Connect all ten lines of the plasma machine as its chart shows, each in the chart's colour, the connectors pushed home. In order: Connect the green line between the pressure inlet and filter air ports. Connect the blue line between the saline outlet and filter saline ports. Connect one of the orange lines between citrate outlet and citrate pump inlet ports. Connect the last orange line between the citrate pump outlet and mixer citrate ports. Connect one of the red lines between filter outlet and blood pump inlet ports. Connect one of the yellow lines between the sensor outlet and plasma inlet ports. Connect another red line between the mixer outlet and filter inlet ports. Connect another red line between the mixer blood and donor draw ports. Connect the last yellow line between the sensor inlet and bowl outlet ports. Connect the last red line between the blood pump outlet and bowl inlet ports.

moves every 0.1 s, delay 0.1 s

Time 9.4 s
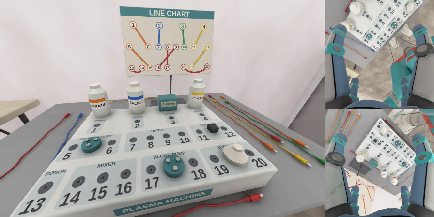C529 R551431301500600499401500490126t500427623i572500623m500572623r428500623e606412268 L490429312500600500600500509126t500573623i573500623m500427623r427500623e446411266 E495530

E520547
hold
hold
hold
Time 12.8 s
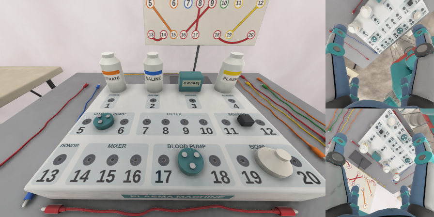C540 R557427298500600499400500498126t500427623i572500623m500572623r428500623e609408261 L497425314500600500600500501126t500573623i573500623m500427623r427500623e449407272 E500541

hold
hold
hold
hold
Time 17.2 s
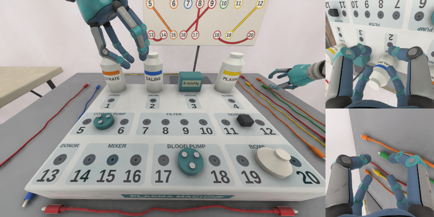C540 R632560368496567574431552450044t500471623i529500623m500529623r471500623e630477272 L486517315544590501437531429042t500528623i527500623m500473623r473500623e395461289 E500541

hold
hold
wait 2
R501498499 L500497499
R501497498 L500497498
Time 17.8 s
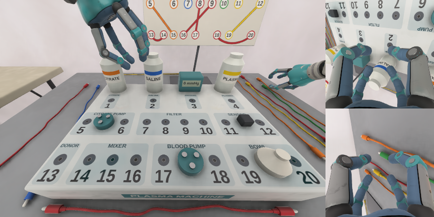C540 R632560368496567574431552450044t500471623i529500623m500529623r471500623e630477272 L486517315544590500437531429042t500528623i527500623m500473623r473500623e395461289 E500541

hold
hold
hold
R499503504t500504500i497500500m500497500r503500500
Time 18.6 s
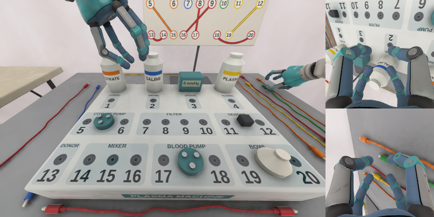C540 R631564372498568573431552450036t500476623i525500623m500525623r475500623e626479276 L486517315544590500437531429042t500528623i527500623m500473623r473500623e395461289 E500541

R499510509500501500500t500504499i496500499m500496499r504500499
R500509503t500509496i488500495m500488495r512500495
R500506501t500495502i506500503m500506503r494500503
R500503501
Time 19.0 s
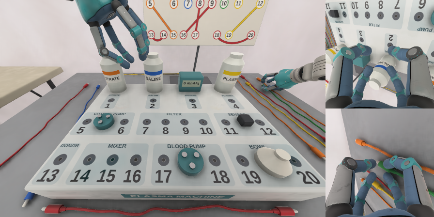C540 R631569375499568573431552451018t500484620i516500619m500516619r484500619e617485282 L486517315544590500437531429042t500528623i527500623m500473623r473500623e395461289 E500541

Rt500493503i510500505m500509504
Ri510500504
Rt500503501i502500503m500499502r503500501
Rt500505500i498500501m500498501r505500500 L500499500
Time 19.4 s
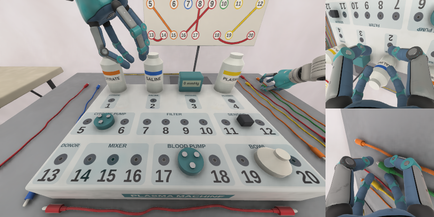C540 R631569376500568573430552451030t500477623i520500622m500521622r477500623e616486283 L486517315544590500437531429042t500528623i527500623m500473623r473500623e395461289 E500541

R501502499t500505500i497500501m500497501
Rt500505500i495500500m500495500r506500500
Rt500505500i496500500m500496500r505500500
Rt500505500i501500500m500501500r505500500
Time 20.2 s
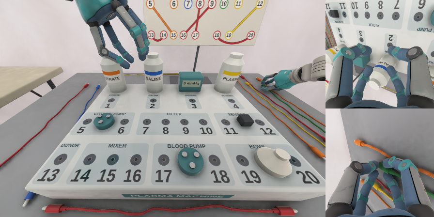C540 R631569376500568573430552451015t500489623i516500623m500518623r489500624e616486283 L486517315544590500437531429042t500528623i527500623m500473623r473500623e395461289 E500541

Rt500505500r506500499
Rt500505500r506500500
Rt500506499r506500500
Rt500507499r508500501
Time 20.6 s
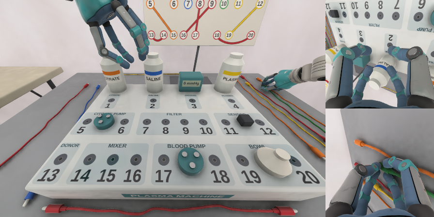C540 R631569376500568573430552451010t500493624i516500623m500518623r492500625e616486283 L486517315544590500437531429042t500528623i527500623m500473623r473500623e395461289 E500541

Rt500508498r509500499
Rt500508495i492500497m500492497r513500493
Rt500516489i480500490m500481491r527500484
Rt500512492i486500493m500486494r521500489
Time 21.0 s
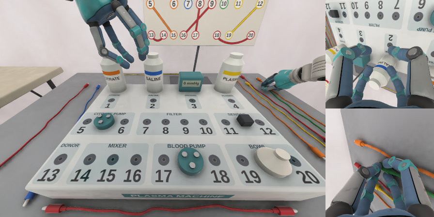C540 R631569376500568573430552451007t500495625i515500623m500516623r493500627e616486283 L486517315544590500437531429042t500528623i527500623m500473623r473500623e395461289 E500541

Rt500512493i486500493m500487494r522500489
Rt500512493i486500493m500486493r523500487
Rt500513492i484500492m500485492r525500486
R499499499t500514491i483500491m500484491r526500484
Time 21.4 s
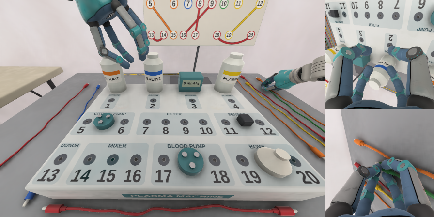C540 R631569376500568573430552451004t500497624i514500622m500515622r494500627e616486283 L486517315544590500437531429042t500528623i527500623m500473623r473500623e395461289 E500541

R499493499t500515491i482500490m500482491r527500483
R499483499t500516490i481500489m500481490r529500482
R501466499501499498500i480500488m500480489r530500481
R500452499500497497500m500481489r529500481
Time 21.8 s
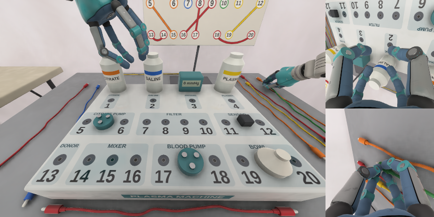C540 R631564376500568573431553450003t500498623i513500623m500514622r494500627e618482282 L486517315544590500437531429042t500528623i527500623m500473623r473500623e395461289 E500541

R499445499500495496500
R499444499500493494500
R500444498500491492500
R500445498500490491500
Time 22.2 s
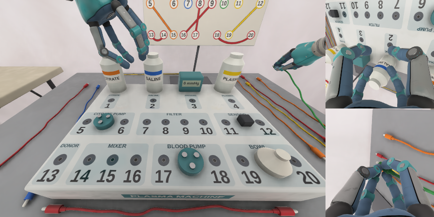C540 R631541376499568573440558445003t500498623i513500622m500514622r494500627e622462280 L486517315544590500437531429042t500528623i527500623m500473623r473500623e395461289 E500541

R500452498499490491500
R500460499499491492500
R499464500500491492500
R500460499500490491500
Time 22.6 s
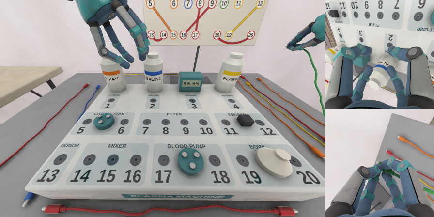C540 R631521376497568573457565437003t500498623i513500622m500514622r494500627e620444278 L486517315544590500437531429042t500528623i527500623m500473623r473500623e395461289 E500541

R500454499500489490500
R500450499500488489500
R500448499500487488500
R500449499500486487500e504485486
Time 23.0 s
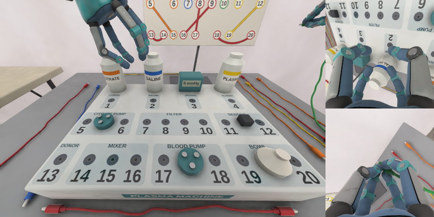C540 R631501376495569572479570432003t500498623i513500622m500514622r494500627e621434273 L486517315544590500437531429042t500528623i527500623m500473623r473500623e395461289 E500541

R500452499500486487500e506491487
R500454499500486487500e507495489
R500455499500486487500e507499491
R499455498500487487500e505500493
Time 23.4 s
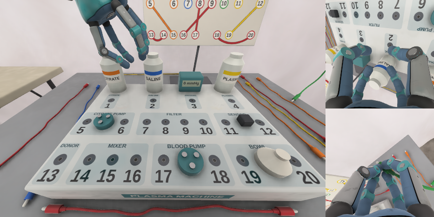C540 R631481376493570571508572431003t500498623i513500622m500514622r494500627e624429267 L486516315544590500437531429042t500528623i527500623m500473623r473500623e395461289 E500541

R497456496500487487500e504499495
R494456494500486487500e501495495
R491456492500486488500
R486459489500487488500
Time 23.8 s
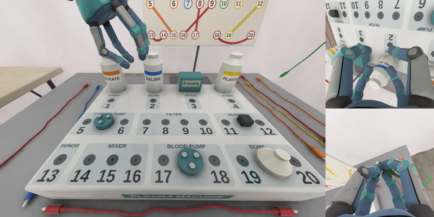C540 R629462374492571570536567435003t500498623i513500622m500514622r494500627e625428264 L486517315544590500437531429042t500528623i527500623m500473623r473500623e395461289 E500541

R482464487500486487500
R479475484500486487500
R476487482500487488500
R472494479500487488500
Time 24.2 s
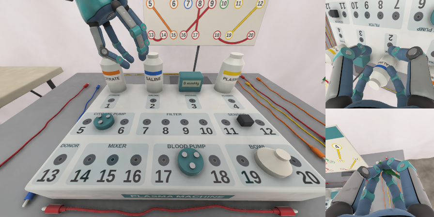C540 R621449368492573568561558446003t500498623i513500622m500514622r494500627e624423260 L486517315544590500437531429042t500528623i527500623m500473623r473500623e395461289 E500541

R468497476500486487500
R465498474500486488500
R461499472499486488500
R458499470499486488500e501491484
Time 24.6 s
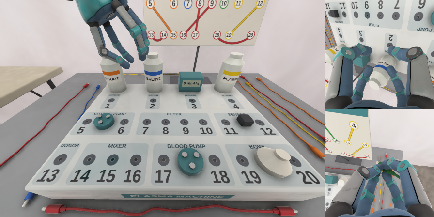C540 R606448358492574567580545461003t500498623i513500622m500514622r494500627e627419252 L486517315544590500437531429042t500528623i527500623m500473623r473500623e395461289 E500541

R457499468500486488500e502494486
R456498467500486487500e503498490
R456499467500487487500e500496493
R455499468500486488500e495491495
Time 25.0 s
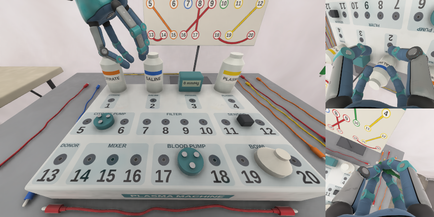C540 R588448344493575565594527479003t500498623i513500622m500514622r494500627e628417246 L486516315544590500437531429042t500528623i527500623m500473623r473500623e395461289 E500541

R455498468499486488500
R456498467499486487500
R456498467500486487500
R456498467500486488500
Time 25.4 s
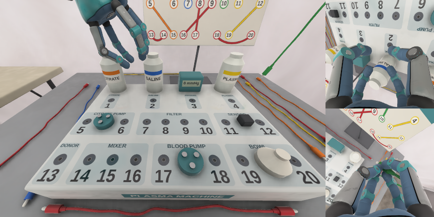C540 R568448329494577564600508500003t500498623i513500622m500514622r494500627e625412245 L486516315544590500437531429042t500528623i527500623m500473623r473500623e395461289 E500541

R456499467499487488500
R457499469500487488500
R459499471500486488500
R462498472500486487500
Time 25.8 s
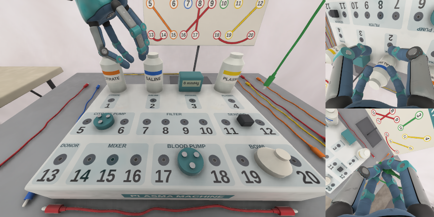C540 R550448315495578563597489520003t500498623i513500622m500514622r494500627e617405246 L486516315544590500437531429042t500528623i527500623m500473623r473500623e395461289 E500541

R466498474500486487500 L501499499
R470498477499486488500e479490508 L506497499
R473499480499487488500e481494512 L516494499
R478499483500488489500e482494509 L528493499
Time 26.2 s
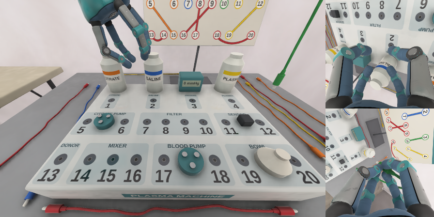C540 R535448305497579562587471540003t500498623i513500622m500514622r494500627e607399248 L488516315544590500437531429042t500528623i527500623m500473623r473500623e396461290 E500541

R481499485500489490500 L538493499
R484500487500490491500 L538493499
R487503490500492493500 L529494499
R491505493500495495500 L517496499
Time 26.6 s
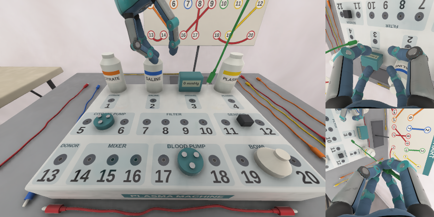C540 R527449298499579562574459553003t500498623i513500622m500514622r494500627e599396251 L503514315544590500437531429042t500528623i527500623m500473623r473500623e408460295 E500541

R494505496500497497500
R497503497500498499500
hold
R500499499
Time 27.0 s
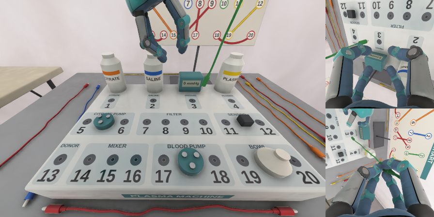C540 R525451297499579561570457557003t500498623i513500622m500514622r494500627e596395252 L505513315544590500437531429042t500528623i527500623m500473623r473500623e412460296 E500541

hold
hold
hold
hold
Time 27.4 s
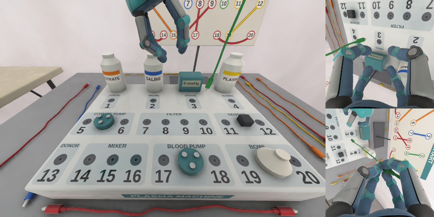C540 R525451297499579561570457557003t500498623i513500622m500514622r494500627e596395252 L505513315544590500437531429042t500528623i527500623m500473623r473500623e412460296 E500541

hold
hold
hold
hold
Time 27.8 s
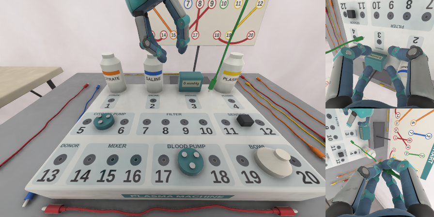C540 R525451297499579561570457557003t500498623i513500622m500514622r494500627e596395252 L505513315544590500437531429042t500528623i527500623m500473623r473500623e412460296 E500541

hold
hold
hold
hold
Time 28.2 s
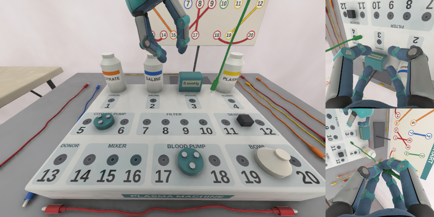C540 R525451297499579561570457557003t500498623i513500622m500514622r494500627e596395252 L505513315544590500437531429042t500528623i527500623m500473623r473500623e412460296 E500541

hold
hold
hold
hold
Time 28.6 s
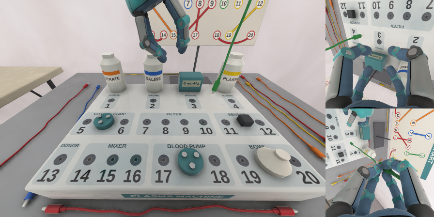C540 R525451297499579561570457556003t500498623i513500622m500514622r494500627e596395252 L505513315544590500437531429042t500528623i527500623m500473623r473500623e412460296 E500541

hold
hold
hold
hold
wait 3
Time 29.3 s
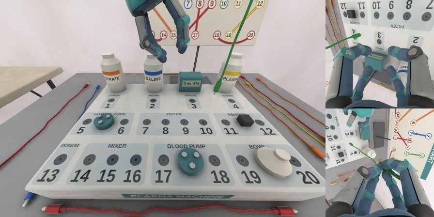C540 R525451297499579561570457556003t500498623i513500622m500514622r494500627e596395252 L505513315544590500437531429042t500528623i527500623m500473623r473500623e412460296 E500541

hold
hold
hold
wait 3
L507503499501500499500e504500501
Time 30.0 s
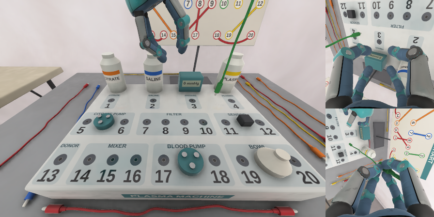C540 R525451297499579561570457556003t500498623i513500622m500514622r494500627e596395252 L505513315544590500437531429042t500528623i527500623m500473623r473500623e412460296 E500541

L514508498501500498500e510503503
L523513496501500496500
L530518495501500494500
L534521495502500493500
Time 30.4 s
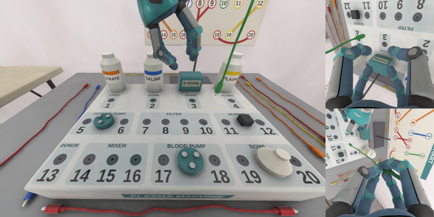C540 R525451297499579561570457556003t500498623i513500622m500514622r494500627e596395252 L513518314548588501438535429042t500528623i527500623m500473623r473500623e416462297 E500541

L534520495502500493500t500496500i496500500m500504500r504500500
L531518495501500494500t500495499i493500498m500507498r507500498
L528518496501500495500t500482492i474500488m500526488r526500488
L524515498t500496499i494500498m500506498r506500498
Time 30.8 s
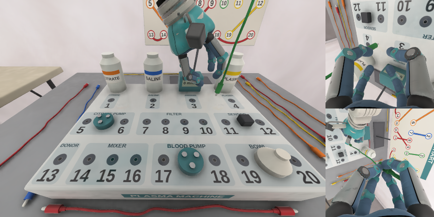C540 R525451297499579561570457556003t500498623i513500622m500514622r494500627e596395252 L528527312556583503442542430033t500523622i523500622m500477622r477500622e426470299 E500541

L519511499t500485493i479500489m500521489r521500489
L513507499t500508504i512500506m500488506r488500506
L508505499t500508504
L504502499
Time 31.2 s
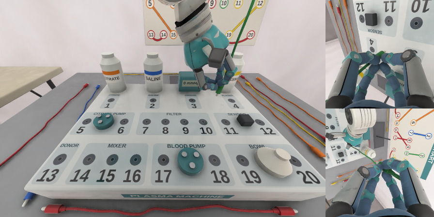C540 R525451297499579561570457556003t500498623i513500622m500514622r494500627e596395252 L535532312557582503442543431015t500516620i512500619m500488619r488500619e434475298 E500541

hold
hold
Lt500495500i496500500m500504500r504500500
hold
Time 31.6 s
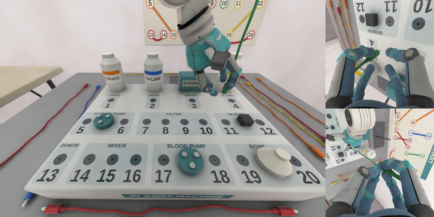C540 R525451297499579561570457556003t500498623i513500622m500514622r494500627e596395252 L536532312557582503442543430032t500523623i523500623m500477623r477500623e435475298 E500541

Lt500495500i495500500m500505500r505500500
Lt500495500i495500500m500505500r505500500
Lt500495500i495500500m500505500r505500500
Lt500499500i499500500m500501500r501500500
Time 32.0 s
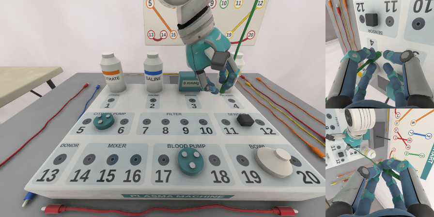C540 R525451297499579561570457557003t500498623i513500622m500514622r494500627e596395252 L536532312557582503442543430020t500516623i517500623m500483623r483500623e435475298 E500541

Lt500489494i484500492m500516492r516500492
Lt500479486i469500479m500531479r530500479
Lt500473480i463500468m500537468r536500469
Lt500482487i474500478m500526478r525500478
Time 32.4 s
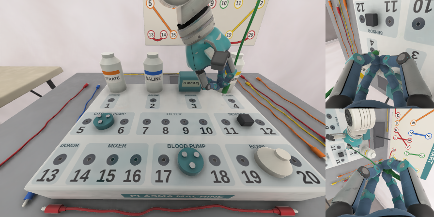C540 R525451297499579561570457556003t500498623i513500622m500514622r494500627e596395252 L536532312557582503442543430000t500506619i506500618m500494618r495500618e435475298 E500541

Lt500509504i509500505m500491504r490500505
Lt500506503i505500503m500495503r495500503
Lt500505502
Lt500498499i496500498m500504498r504500498
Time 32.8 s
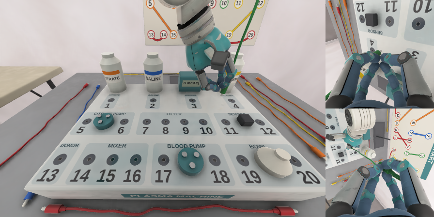C540 R525451297499579561570457556003t500498623i513500622m500514622r494500627e596395252 L536532312557582503442543430008t500511621i509500621m500490621r490500620e435475298 E500541

Lt500499501i501500502m500500502r499500502
Lt500499502i501500503r499500503
Lt500499502i500500503m500500502r499500503
Lt500497501i497500501m500503501r502500501
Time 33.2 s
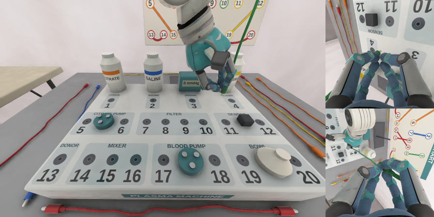C540 R525451297499579561570457556003t500498623i513500622m500514622r494500627e596395252 L536532312557582503442543430008t500510623i510500623m500490623r490500623e435475298 E500541

Lt500496500i495500500m500504500r504500500
Lt500495500i494500500m500505500r505500500
Lt500495500m500506500r505500500
Lt500496498i493500496m500506497r505500497
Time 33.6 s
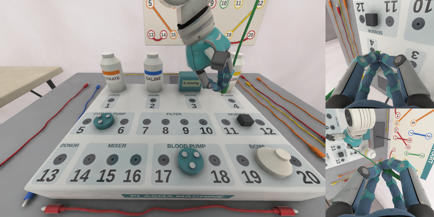C540 R525451297499579561570457556003t500498623i513500622m500514622r494500627e596395252 L536532312557582503442543430003t500508624i508500625m500492624r492500624e435475298 E500541

Lt500494497i490500495m500508496r508500496
Lt500494497m500508496r509500496
Lt500494497m500508496
hold
Lr508500496
Lt500496497i494500496m500505496r505500496
Lt500505499i503500498m500497498r496500498
Lt500514499i514500499m500487499r487500499
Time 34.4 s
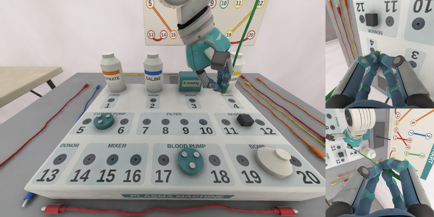C540 R525451297499579561570457556003t500498623i513500622m500514622r494500627e596395252 L536532312557582503442543430001t500507624i507500625m500493624r493500624e435475298 E500541

Lt500516500i516500500m500484500r484500500
Lt500512500i514500500
Lt500505500i507500500m500493500r493500500
Lm500497500r497500500
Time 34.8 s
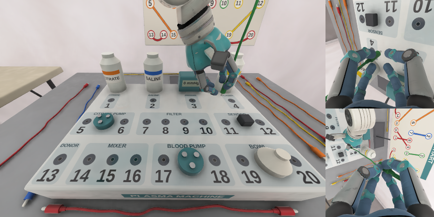C540 R525451297499579561570457556003t500498623i513500622m500514622r494500627e596395252 L536532312557582503442543430029t500522623i520500623m500480623r480500623e435475298 E500541

Li501500500
L497497499t500505500i505500500m500495500r495500500
L492493499
L483487500
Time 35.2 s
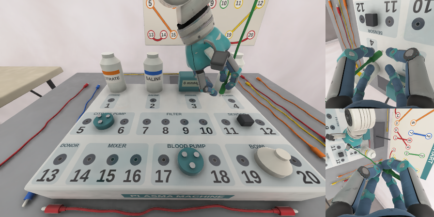C540 R525451297499579561570457556003t500498623i513500622m500514622r494500627e596395252 L535532312557582503442543430035t500524623i523500623m500476623r476500623e435475298 E500541

L474481501500500502500t500501500
L467477502499500504500
L464475503498500506500
L463475504498500507500
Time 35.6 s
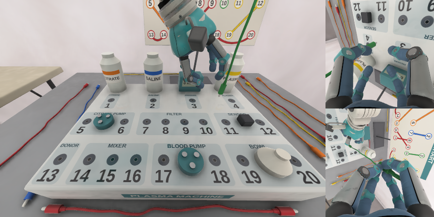C540 R525451297499579561570457557003t500498623i513500622m500514622r494500627e596395252 L525525312555584503441541430042t500528623i527500623m500473623r473500623e425470298 E500541

L463475504499500507500
L468478503499500506500
L477484502499500505500
L487490501499500503500
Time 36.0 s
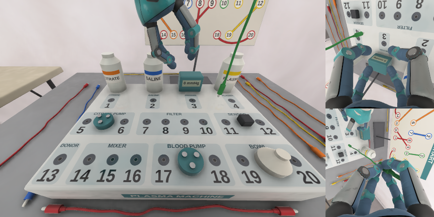C540 R525451297499579561570457557003t500498623i513500622m500514622r494500627e596395252 L509515314546589501438533429042t500528623i527500623m500472623r472500623e414461297 E500541

hold
hold
hold
hold
hold
